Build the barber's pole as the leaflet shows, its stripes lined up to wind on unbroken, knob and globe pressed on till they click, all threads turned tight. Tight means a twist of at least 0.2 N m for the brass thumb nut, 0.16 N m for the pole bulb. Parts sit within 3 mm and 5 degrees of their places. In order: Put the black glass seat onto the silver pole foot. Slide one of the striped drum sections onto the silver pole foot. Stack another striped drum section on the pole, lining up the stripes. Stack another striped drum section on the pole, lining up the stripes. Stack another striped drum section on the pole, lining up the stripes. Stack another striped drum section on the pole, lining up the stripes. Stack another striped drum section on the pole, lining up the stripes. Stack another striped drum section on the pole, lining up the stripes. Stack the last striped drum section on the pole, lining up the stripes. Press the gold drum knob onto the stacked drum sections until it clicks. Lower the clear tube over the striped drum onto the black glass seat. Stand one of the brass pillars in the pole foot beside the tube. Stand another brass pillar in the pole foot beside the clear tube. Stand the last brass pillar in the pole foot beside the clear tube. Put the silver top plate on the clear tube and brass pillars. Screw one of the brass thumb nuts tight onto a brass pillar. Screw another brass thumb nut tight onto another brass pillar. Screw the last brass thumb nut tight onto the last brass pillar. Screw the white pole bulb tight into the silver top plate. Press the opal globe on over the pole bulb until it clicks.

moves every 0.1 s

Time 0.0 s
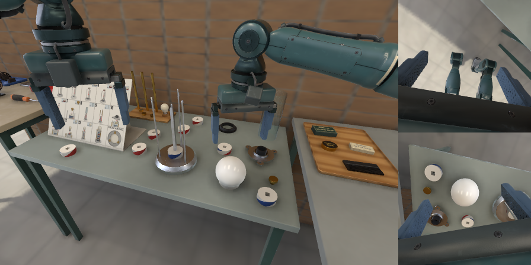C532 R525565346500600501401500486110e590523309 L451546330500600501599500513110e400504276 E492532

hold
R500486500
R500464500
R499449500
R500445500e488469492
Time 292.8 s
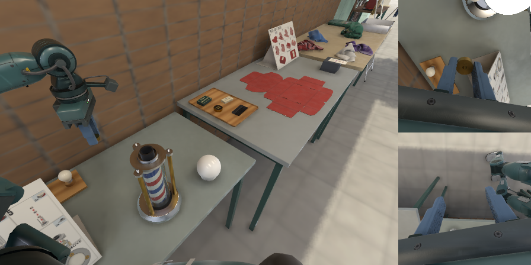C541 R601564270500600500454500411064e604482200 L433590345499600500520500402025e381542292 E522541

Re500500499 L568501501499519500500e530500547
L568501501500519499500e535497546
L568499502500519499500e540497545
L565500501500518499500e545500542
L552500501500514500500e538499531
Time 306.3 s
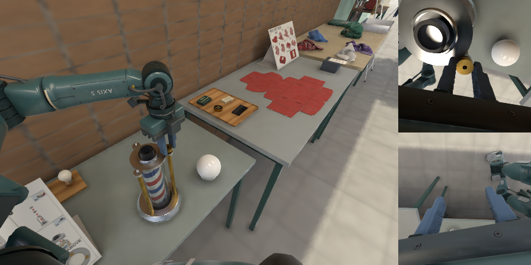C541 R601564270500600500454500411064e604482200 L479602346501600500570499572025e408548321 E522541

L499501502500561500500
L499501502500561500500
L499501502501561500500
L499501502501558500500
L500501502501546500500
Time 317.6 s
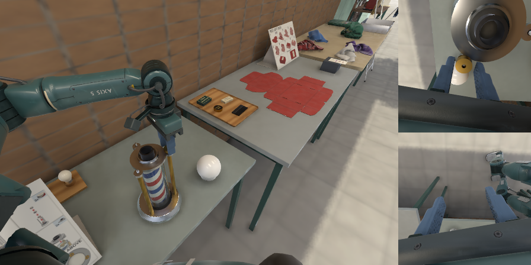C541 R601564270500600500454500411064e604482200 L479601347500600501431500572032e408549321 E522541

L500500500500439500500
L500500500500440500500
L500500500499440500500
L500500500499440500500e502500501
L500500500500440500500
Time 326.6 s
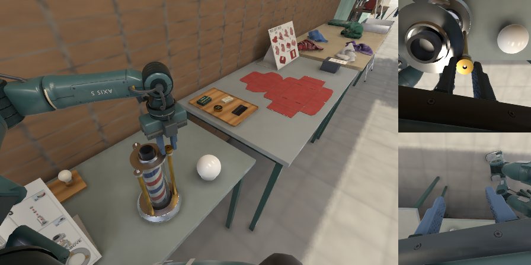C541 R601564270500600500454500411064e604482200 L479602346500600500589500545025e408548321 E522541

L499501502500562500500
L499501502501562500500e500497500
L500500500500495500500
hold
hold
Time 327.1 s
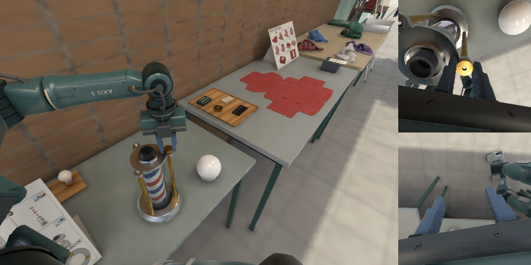C541 R601564270500600500454500411064e604482200 L479602347500600501598500518025e408547321 E522541

hold
hold
L500500499499508500493
L500500499500517500500
L500500499500521500500
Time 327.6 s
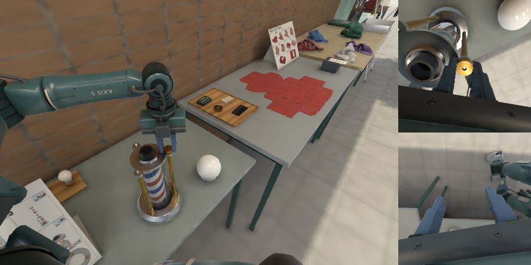C541 R601564270500600500454500411064e604482200 L479602347500600501600500503024e408548321 E522541

L500500499500520500500
L500500499499513500500
hold
hold
L500500499500505500500
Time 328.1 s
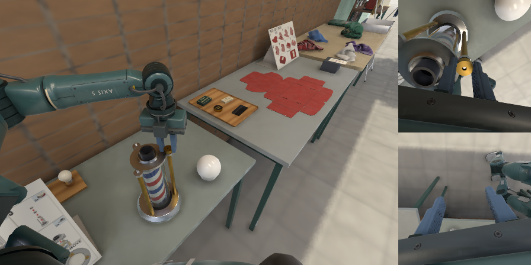C541 R601564270500600500454500411064e604482200 L479602347500600500599500488024e408548321 E522541

L500500499500510500500
L500500499500513500500
L500500499500513500500
L499500499500508500500
hold
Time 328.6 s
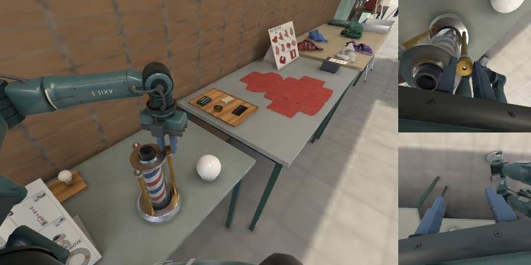C541 R601564270500600500454500411064e604482200 L479602347500600500596500472024e408548321 E522541

hold
L500500499500501500510
L500500499500501500507
hold
hold
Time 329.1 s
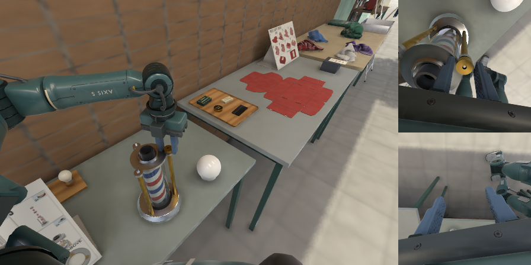C541 R601564270500600500454500411064e604482200 L479602346500600500596500471031e408548321 E522541

L500490501
L500474501
L500471500
L500484500
L500496500
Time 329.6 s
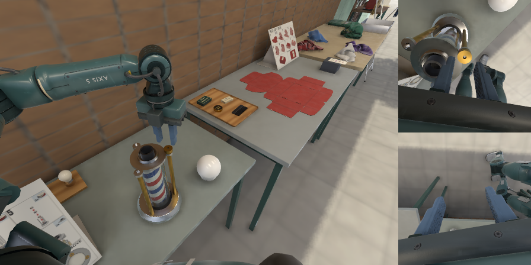C541 R601564270500600500454500411064e604482200 L479593347500600500596500471031e408545321 E522541

hold
L500500500
L500494500500494500513
L500483500500483500500
L496474500500469500500
L488470499500457500500
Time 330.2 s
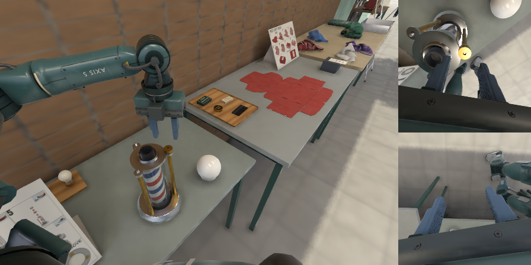C541 R601564270500600500454500411064e604482200 L478587346500600500600500495044e408543321 E522541

L474476498500450500500
L461488496499448501500
L453497495499448500500
L450500495500448500500
L450501495500448501500
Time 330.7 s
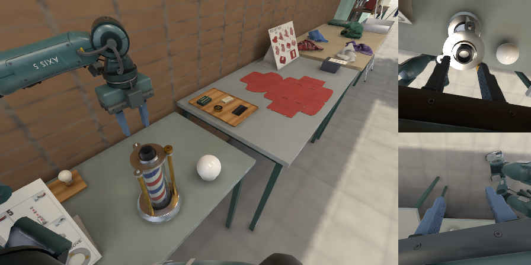C541 R601564270500600500454500411064e604482200 L458581345501600500563499578044e393541309 E522541

L452503495499449501500
L453506496499449500500
L454509496500448500500
L455513496500448501500
L457517496500449501500
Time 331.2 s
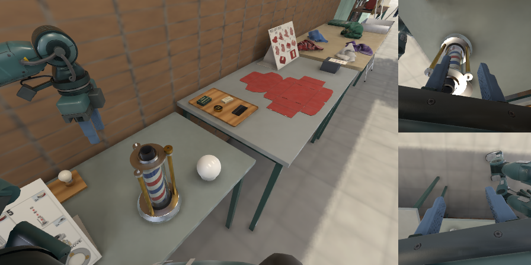C541 R601564270500600500454500411064e604482200 L433585342500600500474500596044e380541290 E522541

L457521496500448501500e486500467
L459524496500448500500e489502471
L461527497500448500500e491501474
L461530497500448501500e493498477
L462532496500448501500e495498480
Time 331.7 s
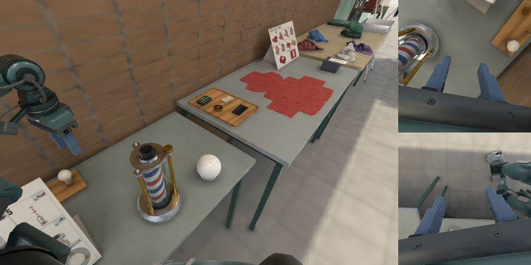C541 R601564270500600500454500411064e604482200 L411598340500600500406500534044e375540275 E522541

L463534496500448500500e496499483
L463534496500448500500
L463534497500448501500
L463533497500448501500
L463534496500448500500e499501497
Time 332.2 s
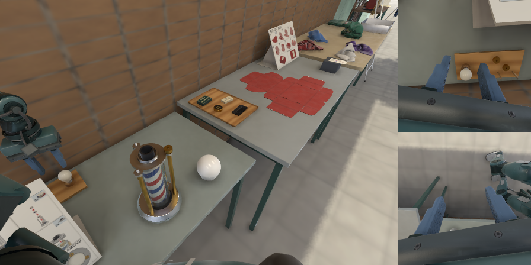C541 R601564270500600500454500411064e604482200 L391616338500600500418500442044e373539269 E522541

L463533496500449500500e500502500
L464533497500449501500e500503504
L463534497500448501500
L464533497500448501500
L463533496500448501500
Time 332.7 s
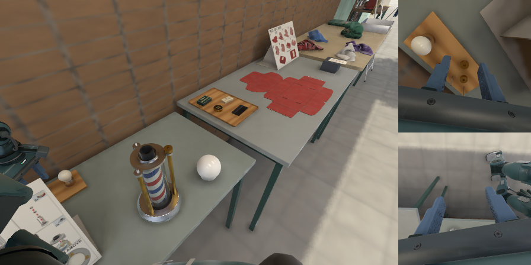C541 R601564270500600500454500411064e604482200 L372634336500600500500500400044e374541272 E522541

L463533496500449500500
L467529497500455500500
L475522498500466501500
L485513499500479501500
L494505499500491501500
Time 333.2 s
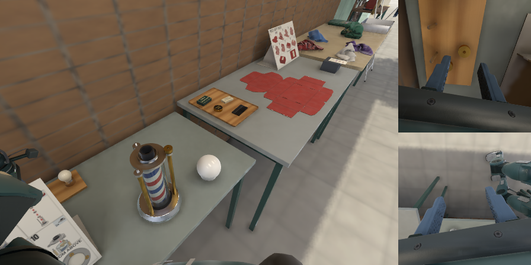C541 R601564270500600500454500411064e604482200 L357648335500600500565500424044e377543282 E522541

L499501500
hold
hold
L501514499501500500500
L501527498501500500496
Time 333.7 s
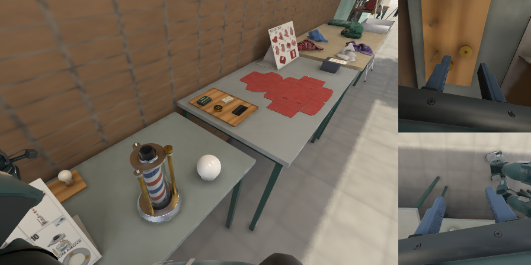C541 R601564270500600500454500411064e604482200 L357650335500600500566500425044e377544284 E522541

L500530499
L500525499500500500497
L500522499
L500520499
L500513500
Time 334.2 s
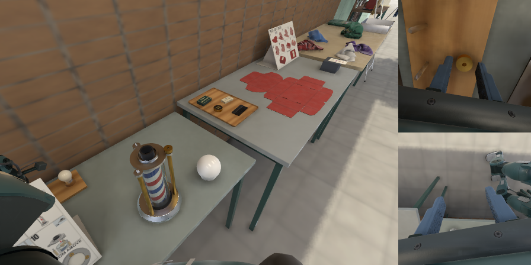C541 R601564270500600500454500411064e604482200 L357663334500600500566500425037e383550294 E522541

L500505500
hold
L500500501500500500485
hold
hold
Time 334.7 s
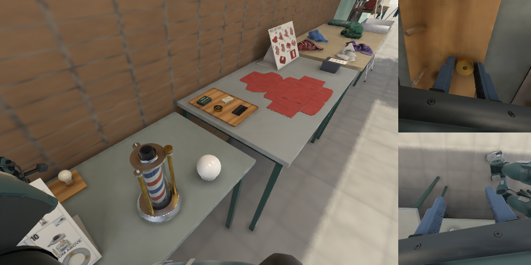C541 R601564270500600500454500411064e604482200 L357665335500600501567500425027e383552295 E522541

hold
hold
hold
L501489499
L503478500500501500500
L513465502500504500500
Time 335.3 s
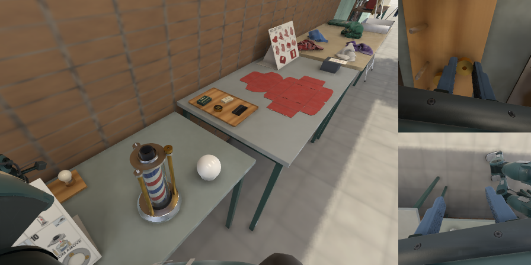C541 R601564270500600500454500411064e604482200 L357660334500600500566500425025e381548291 E522541

L524456504500508499500
Re500500499 L531450506500511500500e486480463
L535448506500512500500e491483469
L537448507500513500500e494486475
L538448507500513500500e496491481
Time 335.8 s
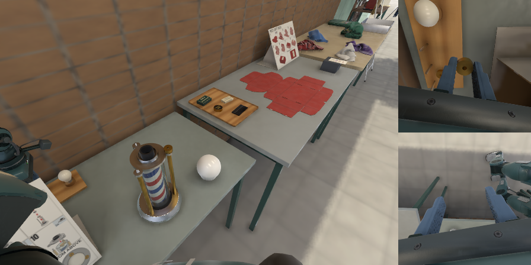C541 R601564270500600500454500411064e604482200 L373634337500600501551501414025e374539274 E522541

L539448507499513500500e497496485
L538449507499513500500
L538449507499513499500
L539450506499513499500
L539449507500513499500
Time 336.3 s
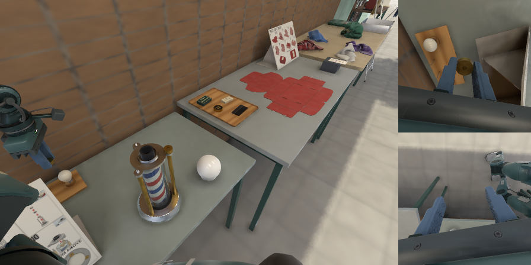C541 R601564270500600500454500411064e604482200 L393607341500600501530501405025e374537269 E522541

L539449507500513500500
L538449507499513500500
L539450507499513500500
L544460508499513500500
L552473509500514499500
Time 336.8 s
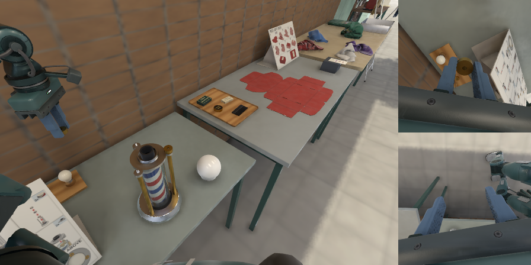C541 R601564270500600500454500411064e604482200 L414581345499600501507501400025e377539281 E522541

L557494510500514499500
L559511511500513500500
L559522511499512500500
L557525510499512500500
L546521508500510499500e523507531
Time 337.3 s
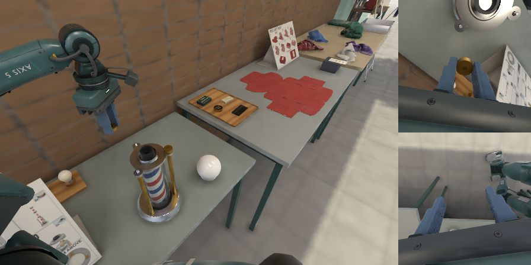C541 R601564270500600500454500411064e604482200 L445586350499600500483500402025e388544303 E522541

L532514506500507499500
L517507503501504499500
hold
L500500500500500500500
hold
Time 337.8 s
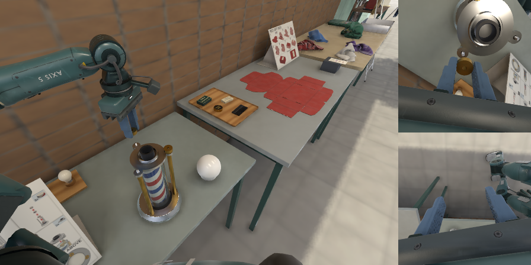C541 R601564270500600500454500411064e604482200 L454590352500600500476500403025e393545309 E522541

hold
L499516502
L498529503
L498523502
L499508501
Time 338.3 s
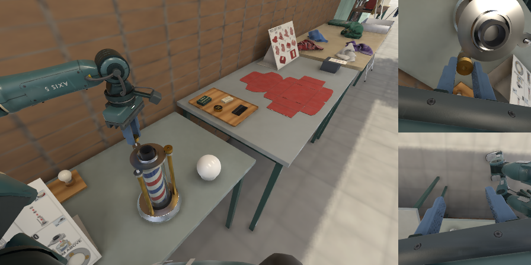C541 R601564270500600500454500411064e604482200 L454598352500600500476500403025e393547308 E522541

hold
hold
L500500500
L500501500
L500502499
L500504499
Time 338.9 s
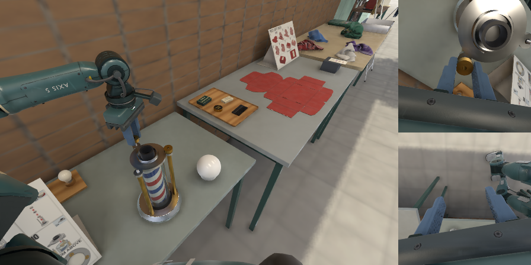C541 R601564270500600500454500411064e604482200 L453598352500600500476500403025e393547308 E522541

L500505500
L500505500
L501505500
L500506500
L500505500
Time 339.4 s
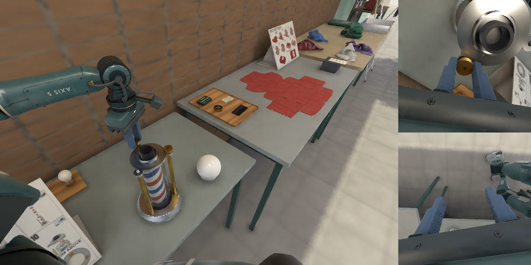C541 R601564270500600500454500411064e604482200 L454601352500600500476500403025e393548308 E522541

L500503500
hold
hold
L500503500500525500500
L500503500500549500500
L499503500500559500500
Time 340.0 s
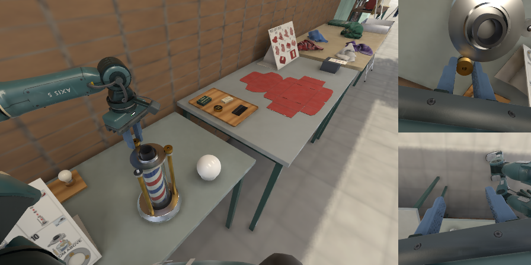C541 R601564270500600500454500411064e604482200 L453601353500600500445500416025e393548308 E522541

L500503500500561500500
L500503500500561500500e501497501
L500503500500561500500
L500503500499561500500
L500503500499560500500
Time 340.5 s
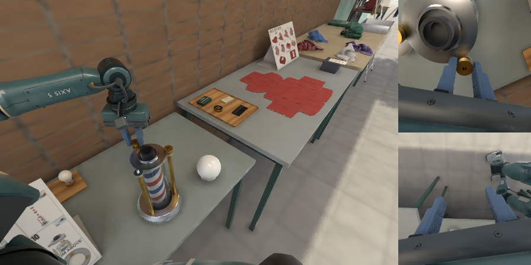C541 R601564270500600500454500411064e604482201 L453602353500600500401499510025e393548308 E522541

L500503500500561499500
L500503500500561499500
L500503500500561500500
L500503500500561500500
L501503500500561500500
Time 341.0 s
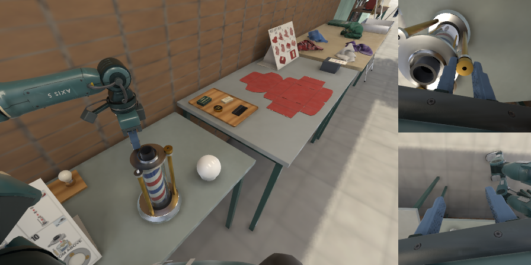C541 R601564270500600500454500411064e604482201 L453602353500600501464499593025e393548308 E522541

L501503500499561500500e500497501
L501503500499561500500
L501503500499561499500
L500503500500561499500
L500503500500561500500
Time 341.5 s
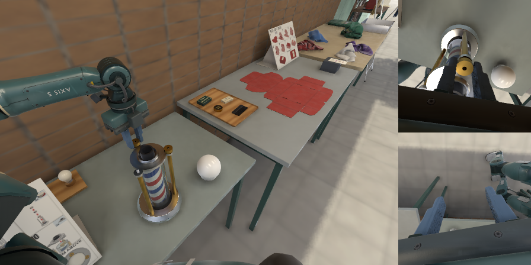C541 R601564270500600500454500411064e604482200 L453602353500600500567500574025e393547308 E522541

L500503499500561500500
L500503499499561500500
L500503499499560500500
L500503499499561500500e501499501
L500503499500561500500
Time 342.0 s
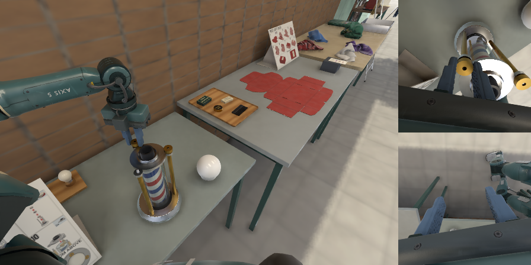C541 R601564270500600500454500411064e604482200 L453602353500600500597500475025e393548308 E522541

L500503499500557500500
L500503499499537500500
L500503499499515500500
hold
hold
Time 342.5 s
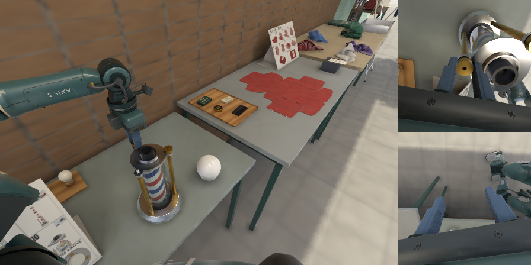C541 R601564270500600500454500411064e604482200 L453602353500600501569500428025e393548308 E522541

L500500500500500500500
hold
hold
hold
L500500500500500500507
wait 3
L500500500500498500500
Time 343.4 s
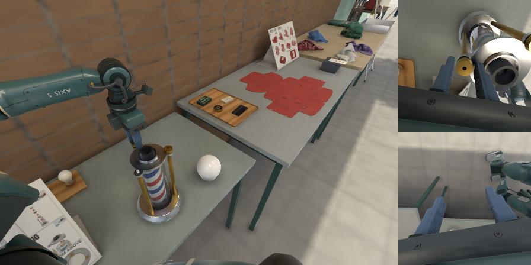C541 R601564270500600500454500411064e604482200 L453602353500600501569500428032e393548308 E522541

L500499500500481500500
L500498500499459500500
L500499500499446500500
L500500500500442501500
L500500499500442501500
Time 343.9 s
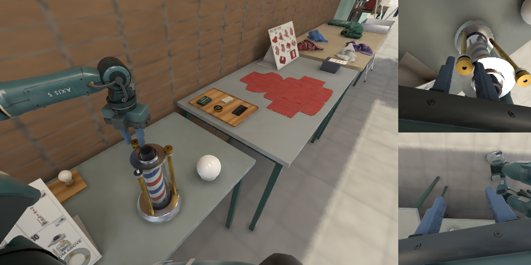C541 R601564270500600500454500411064e604482200 L453602353500600500600500491032e393548308 E522541

L500500499500442500500
L499500500500441500500
L499500500500441500500
L500500500500442500500e501497501
L500500500500442501500
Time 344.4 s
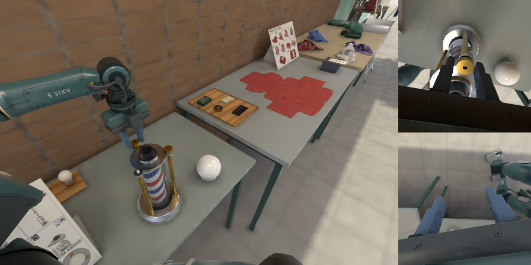C541 R601564270500600500454500411064e604482200 L453602352500600500556500583032e393548308 E522541

L500500500500442501500
L500500500500442500500
L500500500500441500500
L500500500500442500500
L500500500500442501500
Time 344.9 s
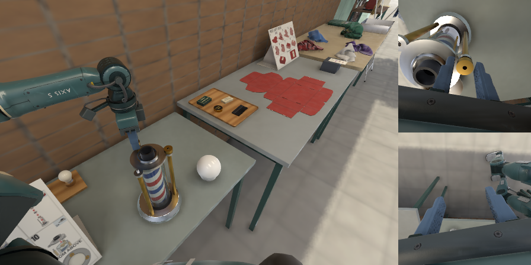C541 R601564270500600500454500411064e604482200 L453602352500600500455500589032e393549308 E522541

L500500500500442501500
L500500500500441500500e500499500
L500500500501442500500
L500500500501442501500
L500500500500442501500
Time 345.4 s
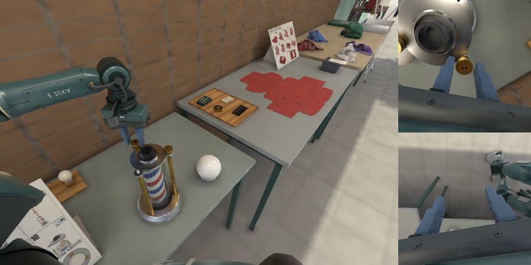C541 R601564270500600500454500411064e604482200 L453602352500600501400500504032e393549308 E522541

L501500500500442500500
L500500500500441500500e501498501
L500500500500441500500
L500500500500442500500
L500501500500442500500
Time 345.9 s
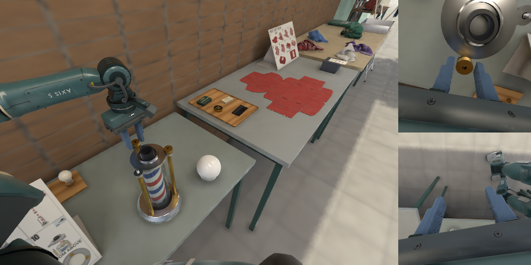C541 R601564270500600500454500411064e604482200 L453602352500600500448500415032e393549308 E522541

L500500500500443500500
L500500500500458500500
L500500500500476500500
L500500500500487500500
L500500500500490500500
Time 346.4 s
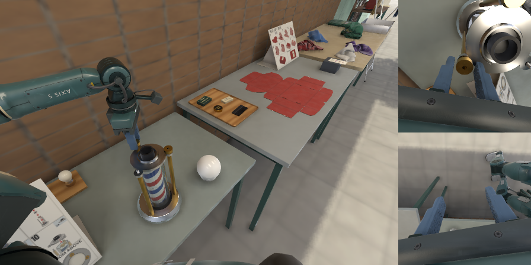C541 R601564270500600500454500411064e604482200 L453602352500600500511500401032e393550308 E522541

L500500500500491500500
L500500500500490500500
L500500500500490500500
L500500500500490500500
L500500500500490500500
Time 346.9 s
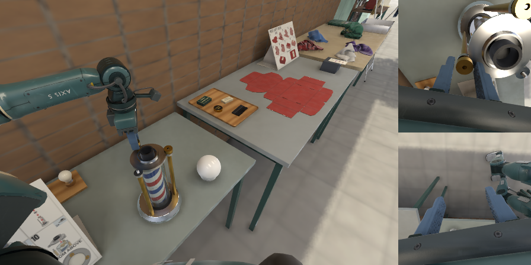C541 R601564270500600500454500411064e604482200 L453602352500600500529500404032e393550308 E522541

L500500500500490500500
L501500500500491500500e503511501
L501501500500492500500e503518500
L499503500
L499503500500498500491
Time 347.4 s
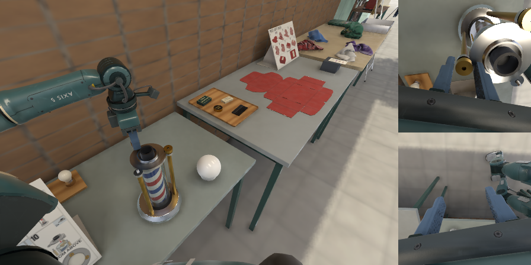C541 R601564270500600500454500411064e604482200 L453602352500600500542500409032e393554308 E522541

hold
hold
hold
L500501500500510500500
L500501500500532500500
